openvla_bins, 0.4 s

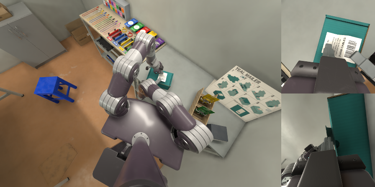R 175 -126 868, 73 -63 25, -1 36 93, 0. L 201 -200 898, 54 25 81, -22 96 -16, 0. Base. Camera 869, 0 -36 -93

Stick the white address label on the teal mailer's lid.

124 132 125 125 124 123 36 128 128 128 128 128 128 0 128 128 128
